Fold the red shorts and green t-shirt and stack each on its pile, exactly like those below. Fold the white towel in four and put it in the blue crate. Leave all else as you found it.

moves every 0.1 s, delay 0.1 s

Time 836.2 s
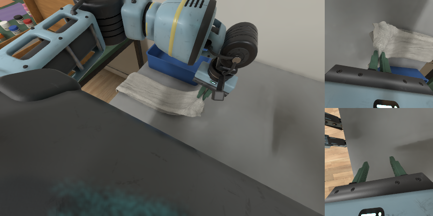C560 R610585250463591520546500589060e632536161 L539594318490599507412488547007e470533331 E529560

L486483508500500499500
L484484508500500498500
L483484510
L482484511500499498500
L480484511499500497500
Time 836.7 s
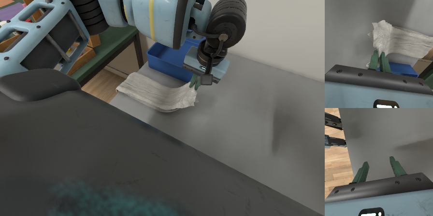C560 R610585250463591520546500589060e632536161 L530584322493599508412490546007e460528334 E529560

L478485512499500497500
L477486512499500497500
L477487513499500497500
L476489514498500497500
L475492514498500496500
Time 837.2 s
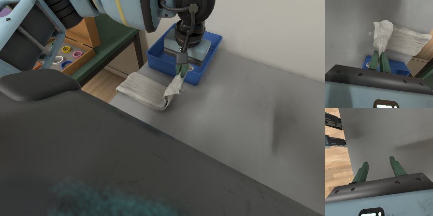C560 R610585250463591520546500589060e632536161 L518576329499600506411497546007e443526335 E529560

L475496514499500496500
L474500514498500496500e467503496
L474502514497500496500e464502494
L474503515497500495500e467507493
L474503515498500495500e466508491
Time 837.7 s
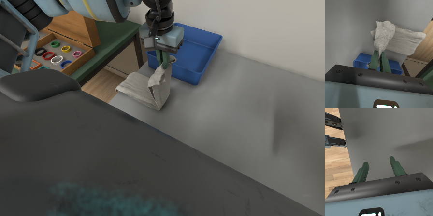C560 R610585250463591520546500589060e632536161 L503575337507600502412506546007e424527333 E529560

L474506515498500496500
L476506515498500495500
L476509513497500495500
L477509513497500496500
L478513512498500496500
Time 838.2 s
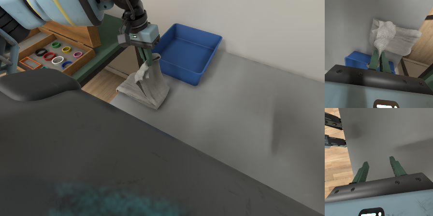C560 R610586250463591519546500589060e632536162 L489579345517599497413516546007e407533328 E529560

L479515512498500495500
L479518511498500495500
L480519511498500496500
L482519511498500496500
L483519510497500496500
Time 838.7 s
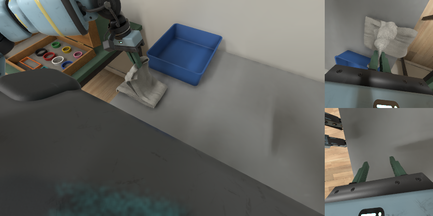C560 R610586250463591520546500589060e632536162 L477590352525596493415526545007e395538320 E529560

L483519509497500496500
L484518509498500496500
L486518508499500496500
L486518508498500496500
L488518507498500497500
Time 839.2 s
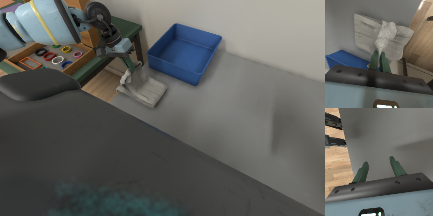C560 R611586250463591520546500589060e632536162 L469599356532594489417533544007e390541316 E529560

L489518507498499497500
L490517505498500497500
L491516504499500497500
L492516504499500497500
L493516504
